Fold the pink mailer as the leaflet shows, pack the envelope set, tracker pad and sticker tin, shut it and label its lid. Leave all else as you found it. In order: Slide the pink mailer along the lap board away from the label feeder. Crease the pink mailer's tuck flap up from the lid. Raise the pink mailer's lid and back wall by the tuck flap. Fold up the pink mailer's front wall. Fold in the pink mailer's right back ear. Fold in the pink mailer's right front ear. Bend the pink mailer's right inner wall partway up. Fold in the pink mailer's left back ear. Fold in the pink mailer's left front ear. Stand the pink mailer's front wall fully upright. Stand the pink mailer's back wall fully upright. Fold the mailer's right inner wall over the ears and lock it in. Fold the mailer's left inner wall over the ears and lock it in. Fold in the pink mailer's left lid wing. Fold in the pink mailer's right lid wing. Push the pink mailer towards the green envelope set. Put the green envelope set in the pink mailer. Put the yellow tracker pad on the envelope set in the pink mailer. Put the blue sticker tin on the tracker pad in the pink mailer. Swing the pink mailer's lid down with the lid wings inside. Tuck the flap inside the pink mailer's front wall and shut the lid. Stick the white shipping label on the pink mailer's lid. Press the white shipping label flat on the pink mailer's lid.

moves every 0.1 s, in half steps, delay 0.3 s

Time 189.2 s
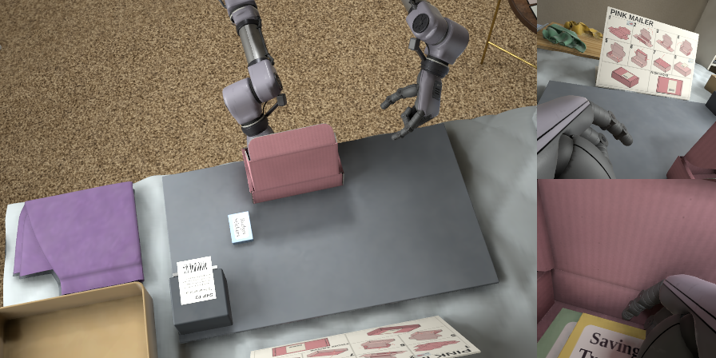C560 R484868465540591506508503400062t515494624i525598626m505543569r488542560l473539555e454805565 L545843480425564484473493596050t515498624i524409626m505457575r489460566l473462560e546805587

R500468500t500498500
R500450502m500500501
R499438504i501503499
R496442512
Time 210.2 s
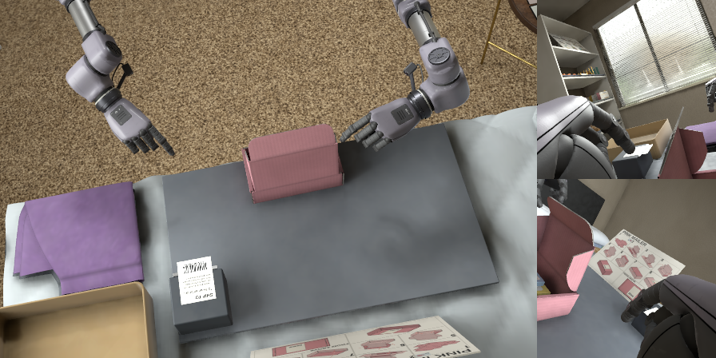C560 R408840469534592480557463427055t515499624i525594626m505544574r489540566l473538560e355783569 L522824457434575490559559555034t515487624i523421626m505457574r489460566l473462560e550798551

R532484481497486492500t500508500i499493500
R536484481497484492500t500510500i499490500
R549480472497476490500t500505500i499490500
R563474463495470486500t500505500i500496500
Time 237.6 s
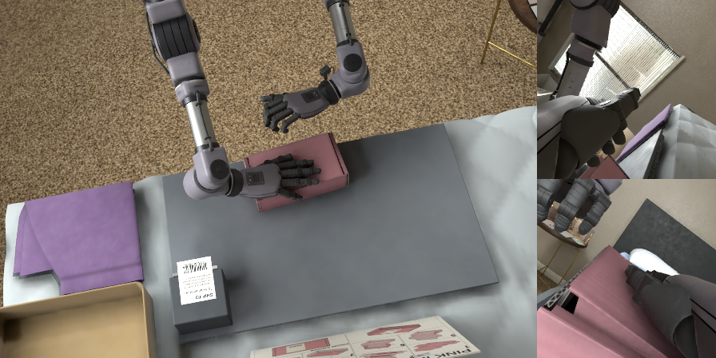C560 R477873455538592509591461517031t554604574i531645595m505655600r480646597l462592608e426793508 L478864495443575465570566528000t565405580i524419605m505416611r486422606l467431591e512804584

R498510504 L597472518512484481500
L602474505512484479500
L601476496512484479500
L587480491509486483500
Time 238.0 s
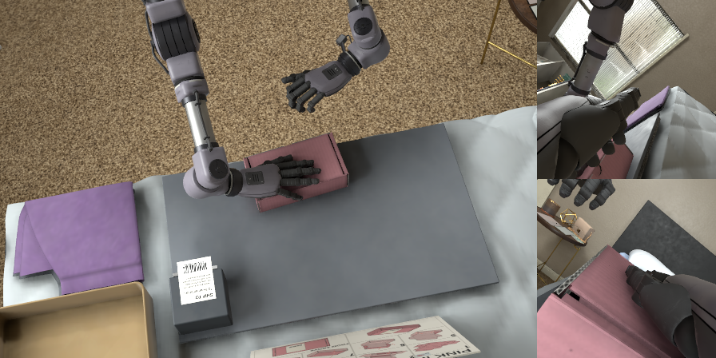C560 R477874455539592507590460518031t554604574i531645595m505655599r480646597l462593608e426793508 L498858506457585470572552546000t565405580i524419605m505416611r486422606l467431591e525799604

L567484490505488486500
L549490490503492490500
L533494493503496492500
L518496496
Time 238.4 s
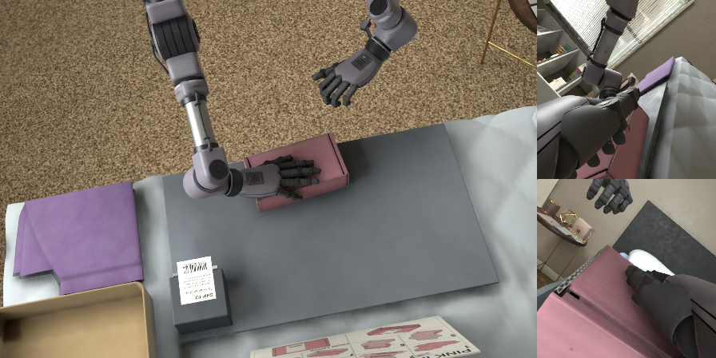C560 R477874455539592507590460518031t554604574i531645595m505655599r480646596l462593608e426793508 L516854506470592473573540556000t565405580i524419605m505416611r486422606l467431591e537796607

L506498501500498498500
hold
hold
hold
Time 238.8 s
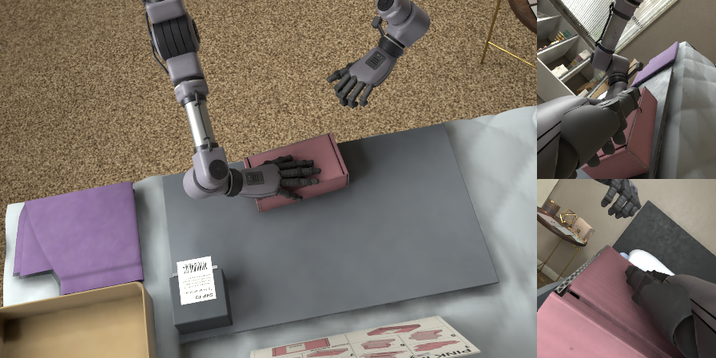C560 R477874455539592507590460518031t554604574i531645595m505655599r480646596l462592608e426793508 L525852504477594474572535560000t565405580i524419605m505416611r486422606l467431591e544795606

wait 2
L498502502
hold
L500502502
hold
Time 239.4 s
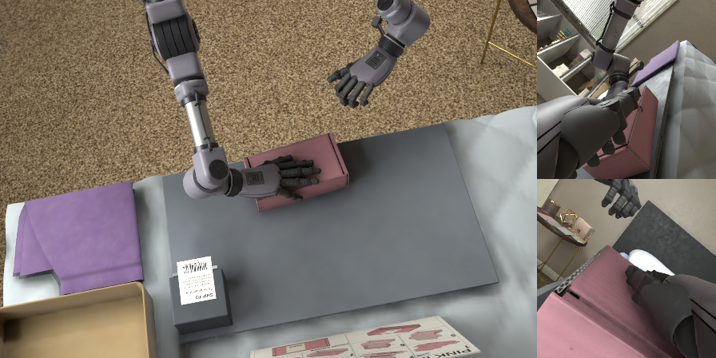C560 R477874455539592507590460518031t554604574i531645595m505655599r480646596l462592608e426793508 L525852504477594474572535560000t565405580i524419605m505416611r486422606l467431591e543794607

hold
R498494504
R496478502
R496460498
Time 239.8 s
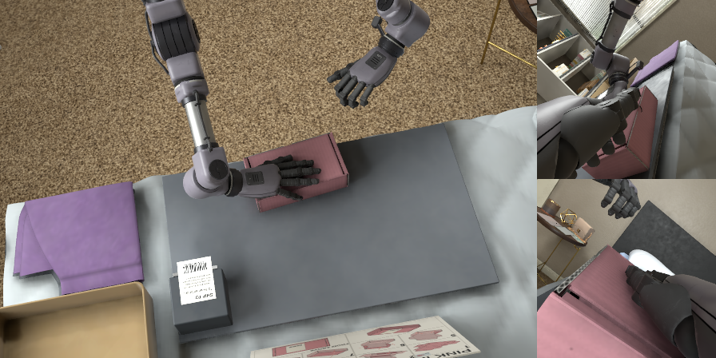C560 R477874455539592507590460518031t554604574i531645595m505655599r480646596l462592608e426793508 L525852504477594474572535560000t565405580i524419605m505416611r486422606l467431591e543794607

R495446492
R491452493500502498500
R490476497500502498500
hold
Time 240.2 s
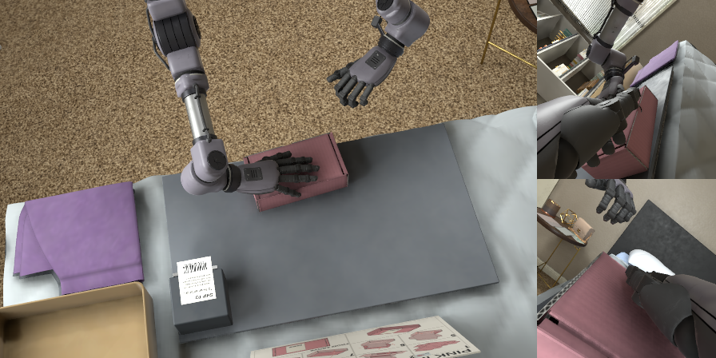C560 R476868455537593507591462518029t554604574i530644597m505653602r480644599l463592608e426795513 L525852504477594474572535560000t565405580i524419605m505416611r486422606l467431591e543795607

L500500500
R500500500
R494488498500502498500 L500500500
R484472495500504496500
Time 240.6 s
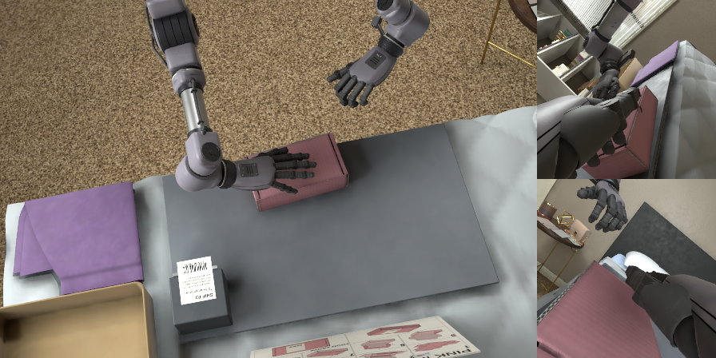C560 R475863454538592506591461517029t554604574i530644597m505653602r480644599l463592608e425797517 L525852504477594474572535560000t565405580i524419605m505416611r486422606l467431591e543794607

R467464491501510488500
R447466490504518478500
R434472492504524472500
R434478492503526470500
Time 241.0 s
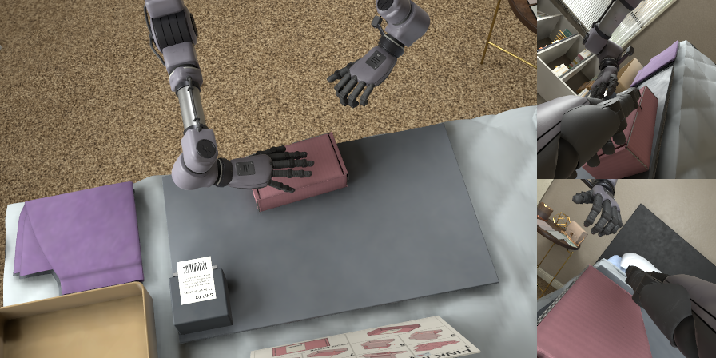C560 R473859453540591505590459515029t554604574i530644597m505653602r480644599l463592608e423798518 L525852504477594474572535560000t565405580i524419605m505416611r486422606l467431591e543794607

R441482491501526470500
R445486489500524472500
R455490490498520476500
R466494493498514482500
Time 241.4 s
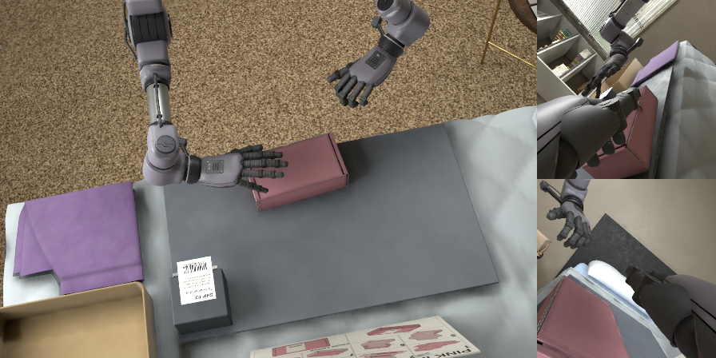C560 R460853451559580498580441498029t554604574i530644597m505653602r480644599l463592608e405801524 L525852504477594474572535560000t565405580i524419605m505416611r486422606l467431591e544794607

R478496494499510488500
R482494495499508490500
R488496495499506494500
hold
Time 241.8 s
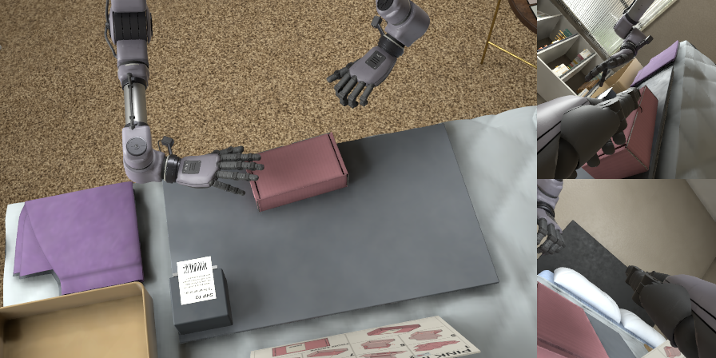C560 R453851449569572490571431490029t554604574i530644597m505653602r480644599l463592608e397801526 L525852504477594474572535560000t565405580i524419605m505416611r486422606l467431591e543794607

hold
R500500500
hold
Lt499499500i500496503m500499501
Lt497497498i502478508m500486507r500494504l500499501
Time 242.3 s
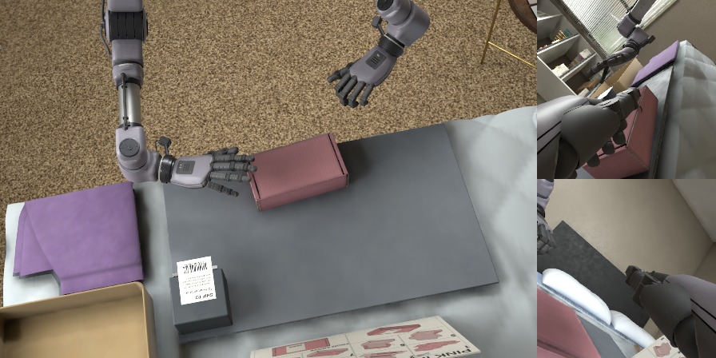C560 R451850448571570488569428488029t554604574i530644597m505653602r480644599l463592608e394801526 L525852504477594474572535560000t565405580i524419605m505416611r486422606l467431591e543794607

Lt496495496i504457505m500461508r498474509l498488506
Lt493494497i505452494m500442495r496455505l494471508
Lt496495497i504465487m500452487r495447490l491458499
Lt495496498i502483489m500475487r496464486l492464491
Li501493494m500492493r498481486l495478487
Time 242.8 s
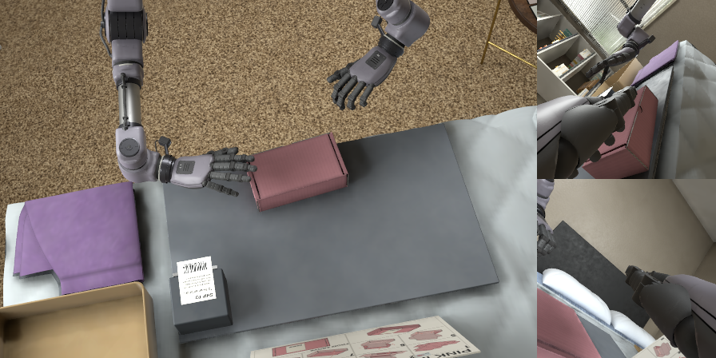C560 R451850448571570488569428488029t554604574i530644597m505653602r480644599l463592608e394801527 L525852504477594474572535560000t562401577i527386613m505388621r485404614l466424596e543794607

Li501495495m500495494r499493493l498490492
Ll499495495
Rt506497502i500497503m500499501
Rt521476515i499489511m500491508r501487512l501498501
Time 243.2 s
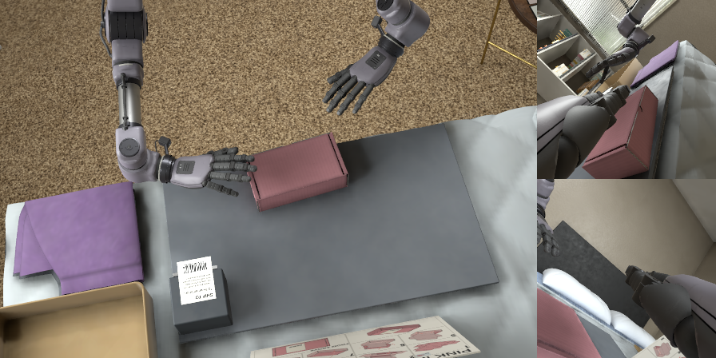C560 R451850448571570488569428488029t554604574i530644597m505653602r480644599l463592608e394801527 L525852504477594474572535560026t557396574i530360600m505350606r480358600l456381588e543794607

Rt519447534i497479519m500478517r505446525l505475502 Lt501500500
Rt492420545i497472521m500465519r508409503l510451486
Rt447409535i497473516m500464514r507413457l509452462 Lt499500500
Rt447439518i498482509r503452446l504475453 Lt497499500
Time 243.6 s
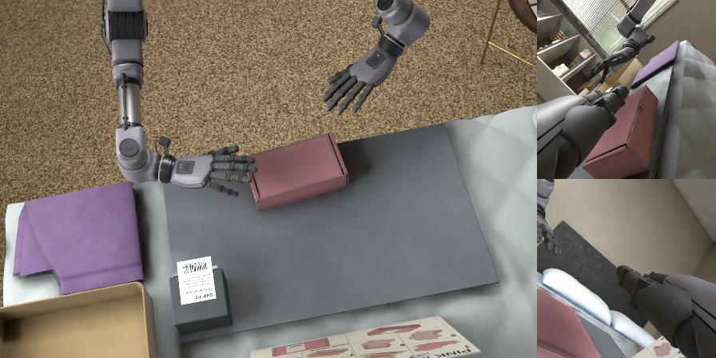C560 R451850448571570488569428488035t568592582i529637604m505647608r481636608l463590609e394801527 L525852504477594474572535560029t556396574i530357597m505347602r480356598l456378585e543794607

Rt462465501m500489502r500489463l501494469 Lt496499500
Rt486486497l499501487 Lt499499500
Rt493497499i500496501m500498500r500501495l500500495
R490494499500504496500t496505500i499493501m500496500
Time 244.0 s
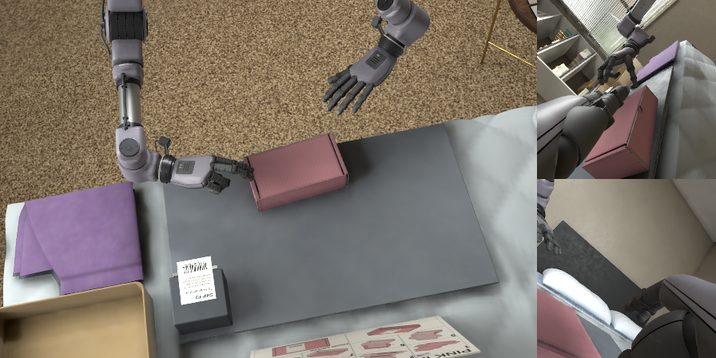C560 R451850448571570488569428488094t526498626i526607624m505608625r489539574l473537568e394801527 L525852504477594474572535560029t555396574i530357597m505347602r480356598l456378585e543794607

R476486496499510490500t498509501i499490501m500492500
R458476493497518484500t499510500i499490500m500490500
R447468488496522480500t500510500i499490500m500489500
R441462485492526479500t500510500i499490500m500490500
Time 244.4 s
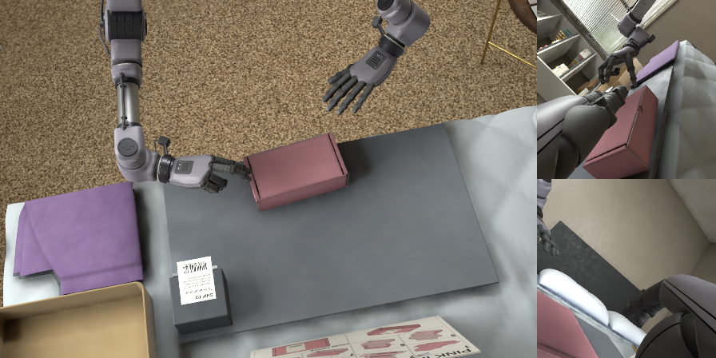C560 R450849448572568486567427487092t515494625i525600625m505604625r489540566l473537560e393800527 L525852504477594474572535560029t555396574i530357597m505347602r480356598l456378585e543794607

R439460485490528477500t500510500i499490500m500490500
R443462487490526477500t500511500i499490500m500489500
R445466487492524479500t500510500i499489500m500489500
R455472490491520483500t500510500i499489500m500489500
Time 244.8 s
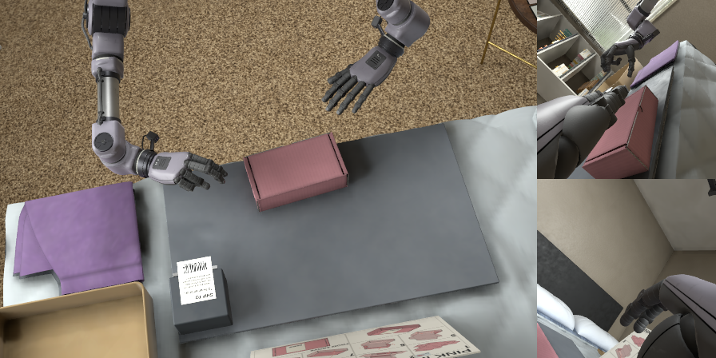C560 R437840444577555469551417480063t515508625i524585626m505589625r489540566l473537560e381798533 L525852504477594474572535560029t555396574i530357597m505347602r480356598l456378585e544794607

R468480493493514487500t500509500i499489500m500489500
R484490495497508494500t500509500i500495500m500489500
R494496498t500503500i500496500m500495500
Rt500504500m500496500
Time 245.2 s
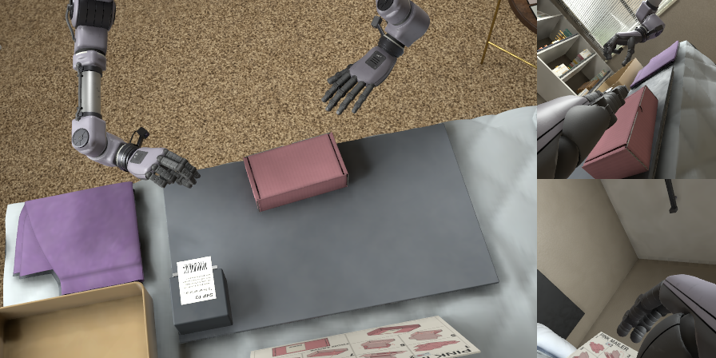C560 R428834442578544456539410478040t515519625i523573626m505576625r489540566l473537560e375796535 L524852504477594474572535560029t555396574i530357597m505347602r480356598l456378585e544794607

Rt500504499i500496499
Rt500501500i500499500m500499500
Rt500501500m500499500 B503495507
B511483521
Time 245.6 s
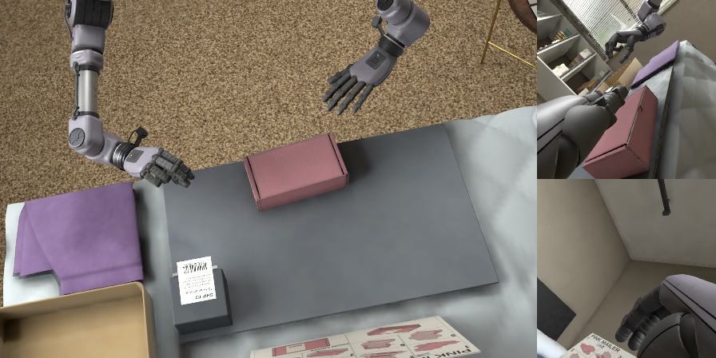C560 R427833441578543454537410478027t515525625i522567626m505568625r489540566l473537560e374796535 L525852504477594474572535560029t555396574i530357597m505347602r480356598l456378585e543794607

B520471537
B524464545
B523466542
B516477529
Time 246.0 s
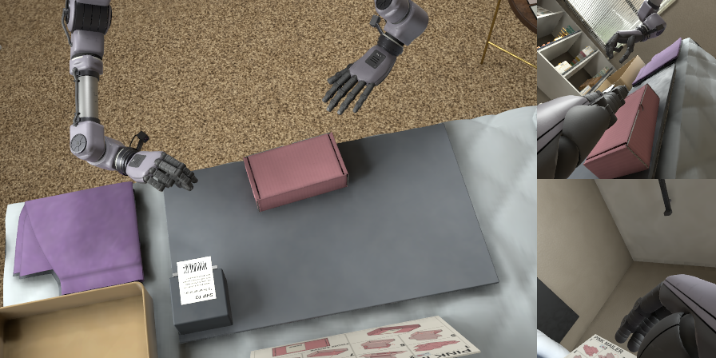C560 R429834437579543457537410479025t515527625i522567626m505567625r489540566l473537560e372796531 L524852504478594473570534563029t555396574i530357597m505347602r480356598l456378585e540794606

hold
hold
hold
hold
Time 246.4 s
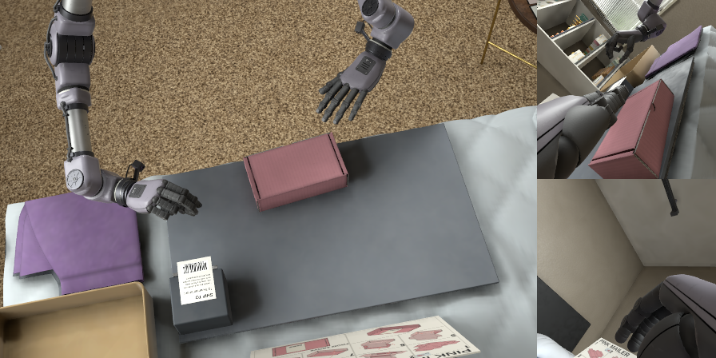C560 R432833422584543465540410484024t515527625i522567626m505567625r489540566l473537560e366796508 L519852499481594470562535570029t555396574i530357597m505347602r480356598l456378585e524794603

hold
hold
hold
hold
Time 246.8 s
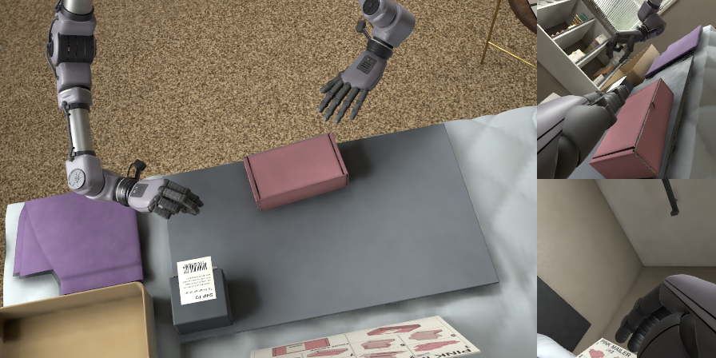C560 R433833423583543465539410484024t515527625i522567626m505567625r489540566l473537560e366796509 L520852500481594471563535570029t555396574i530357597m505347602r480356598l456378585e524794604

hold
R500506500e500506500 L500506500e500506500
R500522500e500522500 L500522500e500522500
R500538500e500538500 L500538500e500538500
R500548500e502546498 L500548500e500546500
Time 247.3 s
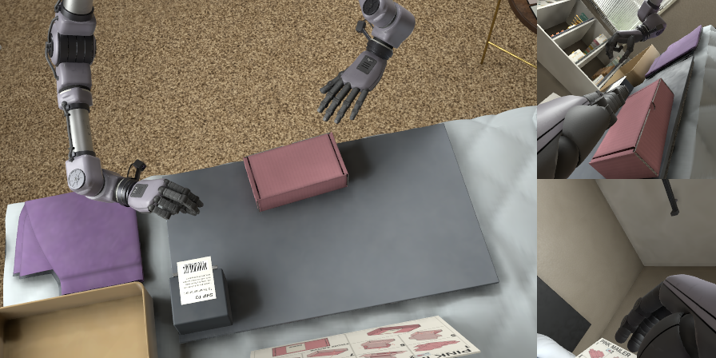C560 R433833423583543465539410484024t515527625i522567626m505567625r489540566l473537560e366796509 L520852500481594471563535570029t555396574i530357597m505347602r480356598l456378585e524794604

R500550500e502546498 L500550500e498546498
R500546500e500544500 L500544500e500544500
R500530500e495536503 L500530500e503536503
R500514500
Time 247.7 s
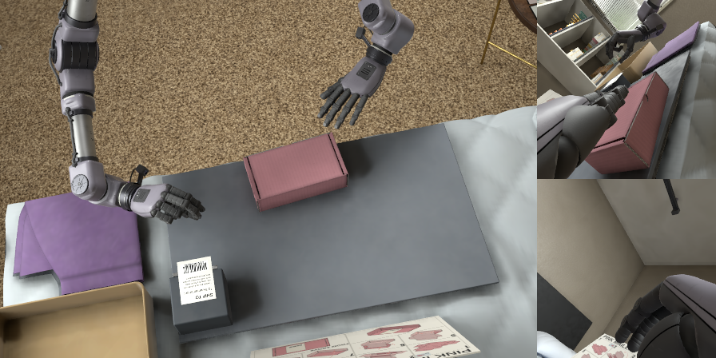C560 R433840423583543465539410484024t515527625i522567626m505567625r489540566l473537560e367802509 L520859500481594471563535570029t555396574i530357597m505347602r480356598l456378585e524801603

hold
hold
hold
hold
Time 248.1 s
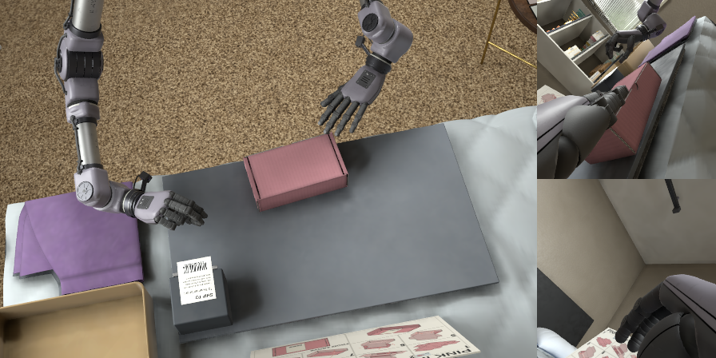C560 R433847423583543465539410483024t515527625i522567626m505567625r489540566l473537560e366810509 L520866500481594471563535570029t555396574i530357597m505347602r480356598l456378585e524808604

R493510486500504500500
R486522472500510500500
R479530458500514500500
R476534451500516500500
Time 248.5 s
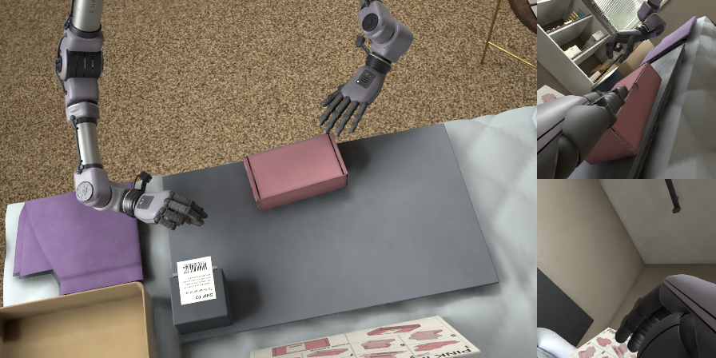C560 R432847423583543465539410483024t515527625i522567626m505567625r489540566l473537560e366810509 L520866500481594471563535570029t555396574i530357597m505347602r480356598l456378585e524808604

R479530456500514500500
R485522468500512500500
R493512484
hold
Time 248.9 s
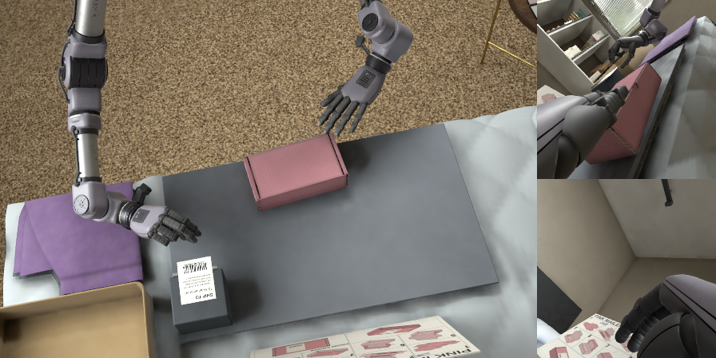C560 R428853414580542457537409480024t515527625i522567626m505567625r489540566l473537560e370809502 L520866500481594471563535570029t555396574i530357597m505347602r480356598l456378585e524808604

hold
hold
R503500488
R506500475
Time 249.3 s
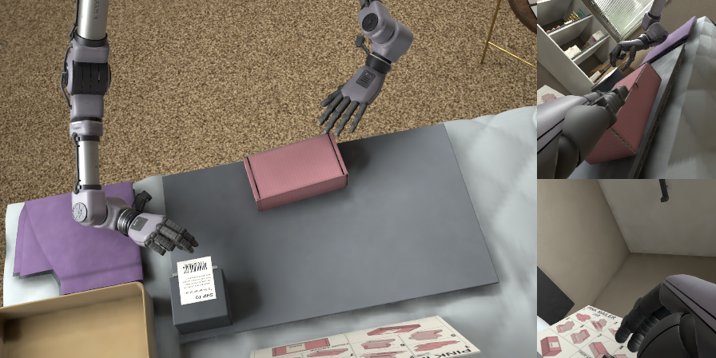C560 R427856411578542454536409478024t515527625i522567626m505567625r489540566l473537560e373808497 L520866500481594471563535570029t555396574i530357597m505347602r480356598l456378585e524808604

R508498465
R508500465
R506502466
R506502473
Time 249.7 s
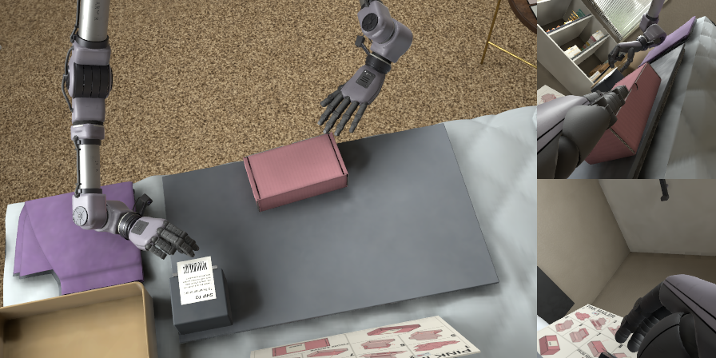C560 R427856408578542454536409478024t515527625i522567626m505567625r489540566l473537560e374807494 L520866500481594471563535570029t555396574i530357597m505347602r480356598l456378585e524808604

R504500482
hold
hold
hold
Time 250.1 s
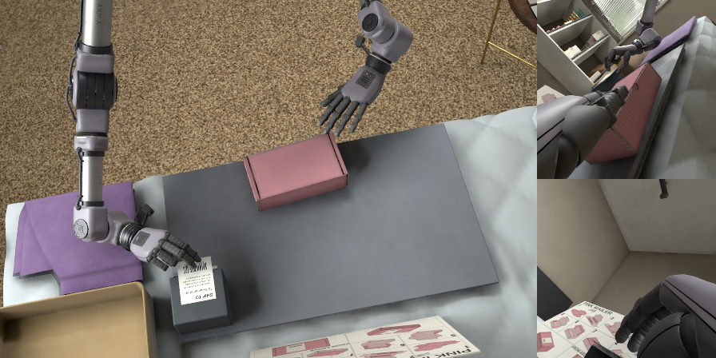C560 R429856401578542454536409478024t515527625i522567626m505567625r489540566l473537560e380803484 L520866500481594471563535570029t555396574i530357597m505347602r480356598l456378585e524808604

Rt500502500i500497500m500498500
R500500500t500505500i499494500m500495500
Rt500505500m500495500
Rt500505500i499494500m500495500
Rt500505500i499494500m500495500
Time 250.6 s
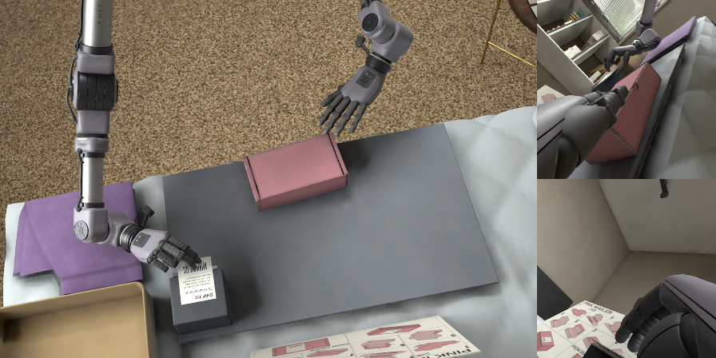C560 R429856401578542454537409478023t515528625i522566626m505566625r489540566l473537560e380802483 L520866500481594471563535570029t555396574i530357597m505347602r480356598l456378585e524808604

Rt500505500i499494500m500495500
Rt500505500i499493500m500495500
Rt500505500i499494500m500495500
Rt500505500i500497499m500495500
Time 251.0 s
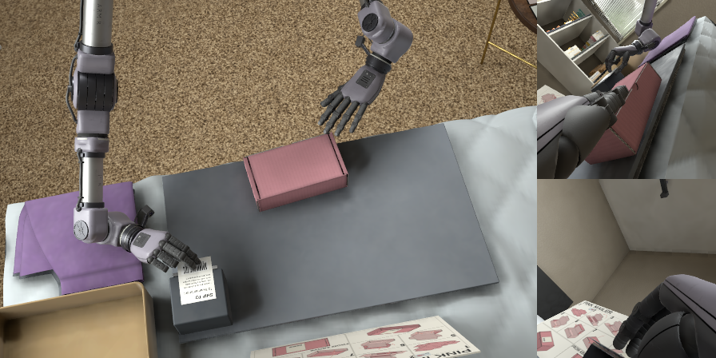C560 R429856401578542454537409478010t515534625i521559626m505560625r489540566l473537560e380802483 L520866500481594471563535570029t555396574i530357597m505347602r480356598l456378585e524808604

Rt500502499i500495498m500499499
Rt500506497i499493497m500498498r500500499l500500499
Rt501510496i499491497m500496497r500500497l500500497
Rt501512496i499491497m500495498
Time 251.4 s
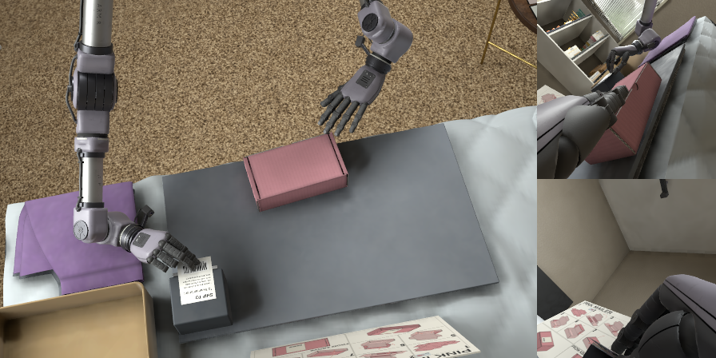C560 R429856401578542454536409478001t515538625i521554627m505555626r489540566l473537560e380802483 L520866500481594471563535570029t555396574i530357597m505347602r480356598l456378585e524808604

R499500504r500500497l500500497
R496496518i499491497r500500497l500500498
R494492536m500497498l500500498
R490486551r500500497l500500498
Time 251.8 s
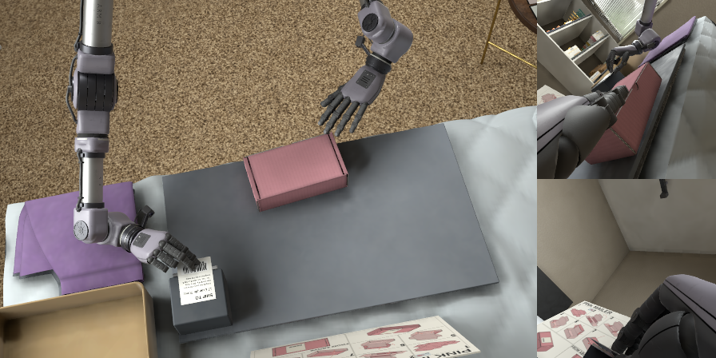C560 R429856401578542454536409479000t515540624i521553626m505553624r489540563l473537557e380802483 L520866500481594471563535570029t555396574i530357597m505347602r480356598l456378585e524808604

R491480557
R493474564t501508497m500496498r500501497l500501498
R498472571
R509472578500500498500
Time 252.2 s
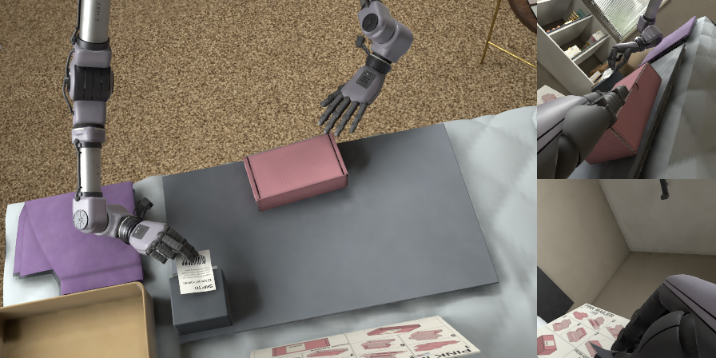C560 R428854407578543454537410478000t515541624i521552626m505553624r489540560l473537555e374807494 L520866500481594471563535570029t555396574i530357597m505347602r480356598l456378585e524808603

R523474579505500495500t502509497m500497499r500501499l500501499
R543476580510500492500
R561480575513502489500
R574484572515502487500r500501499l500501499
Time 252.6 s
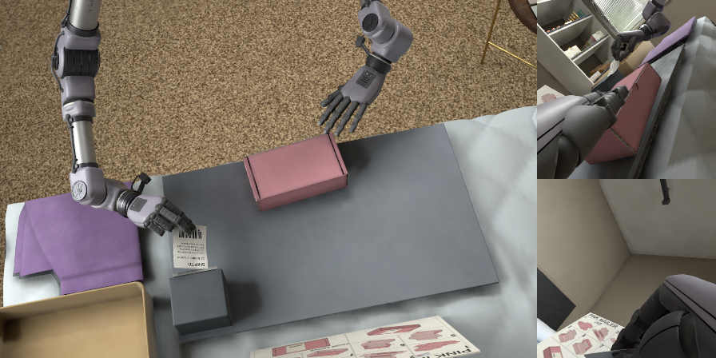C560 R427848421578543454537410478000t515541624i521551626m505553624r488541557l473538553e363809513 L520866500481594471563535570029t555396574i530357597m505347602r480356598l456378585e524808603

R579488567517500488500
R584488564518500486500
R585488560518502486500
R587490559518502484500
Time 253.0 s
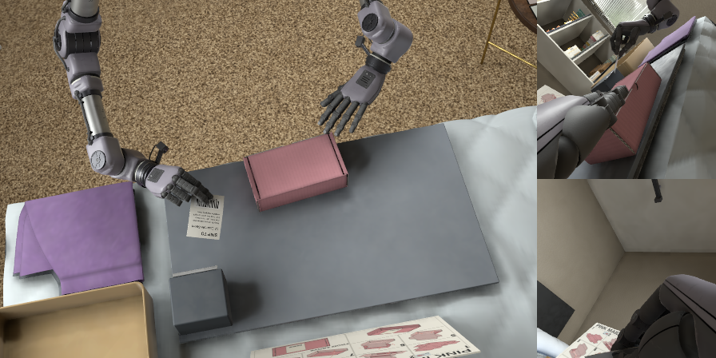C560 R439844437580542457530410469000t515541624i521551626m505553624r488542556l472539552e363811529 L520866500481594471563534570029t555396574i530357597m505347602r480356598l456378585e524808603

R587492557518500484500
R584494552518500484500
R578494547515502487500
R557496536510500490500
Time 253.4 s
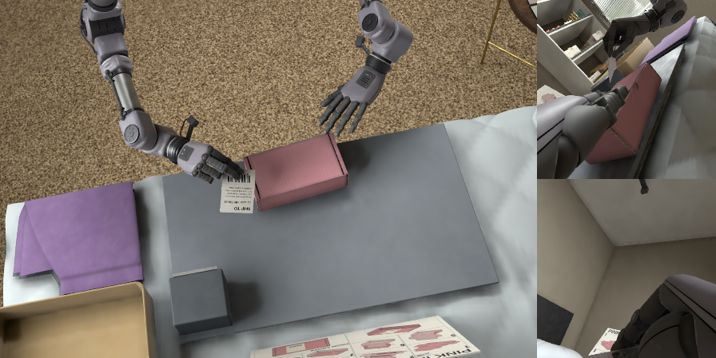C560 R457842451584539461520412457000t515541624i521551626m505553624r488543556l472540551e377815544 L520866500481594471563534570029t555396574i530357597m505347602r480356598l456378585e524808603

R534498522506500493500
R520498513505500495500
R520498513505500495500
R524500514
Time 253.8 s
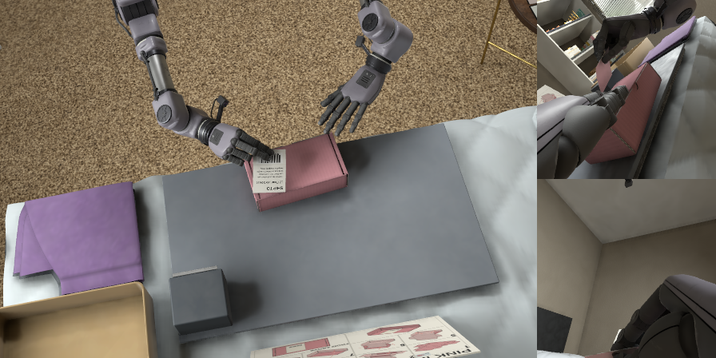C560 R473840461587534464511416447000t515541624i521551626m505553624r488543556l472540551e395815556 L520866500481594471563534570029t555396574i530357597m505347602r480356598l456378585e524808603

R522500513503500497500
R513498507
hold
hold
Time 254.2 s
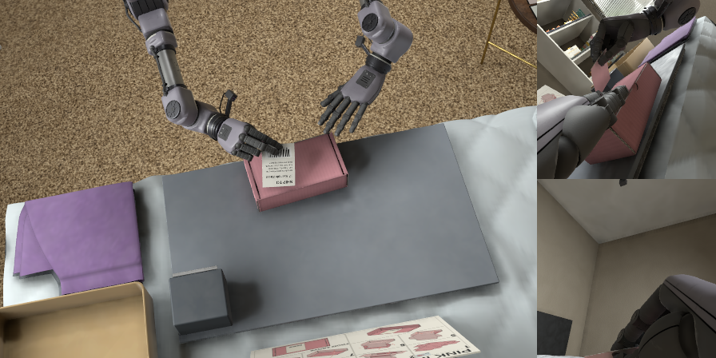C560 R478840464588532465508417445000t515541624i521551626m505553624r488543556l472540551e401814559 L520866500481594471563534570029t555396574i530357597m505347602r480356598l456378585e524808603

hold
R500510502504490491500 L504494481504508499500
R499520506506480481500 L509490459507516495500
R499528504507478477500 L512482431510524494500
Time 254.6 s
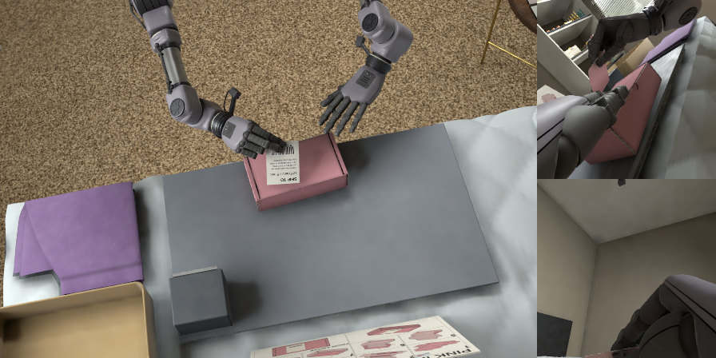C560 R479840465588532465507417444000t515541624i521551626m505553624r488543556l472540551e403814560 L520866500481594471563535570029t555396574i530357597m505347602r480356598l456378585e524808604

R498534508508480481500 L512480423514530493500
R499538512507488489500 L514478419514532493500
R497536514503494495500 L512478423512530492500
R499534514502498498500 L508482438510522492500
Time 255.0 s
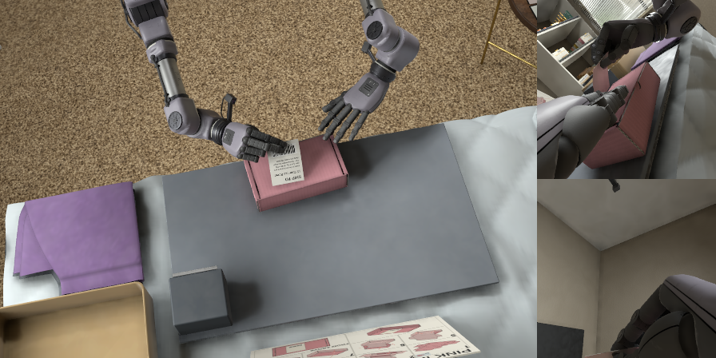C560 R479843466594523476505419442000t515541624i521551626m505553624r488543556l472540551e400816553 L521864492481595477570530564029t555396574i530357597m505347602r480356598l456378585e525813592

R499530514502500502500 L505488462506514493500
R498520508502500502500 L502496484503506497500
R499508504
L500500500
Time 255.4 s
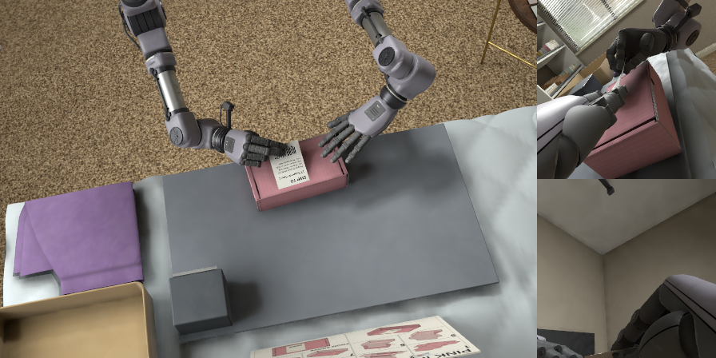C560 R479851469597519482504421439000t515541624i521551626m505553624r488543556l472540551e399817548 L524860476483598490584520550029t555396574i530357597m505347602r480356598l456378585e524818564

hold
hold
hold
Rt503510497 L502500498
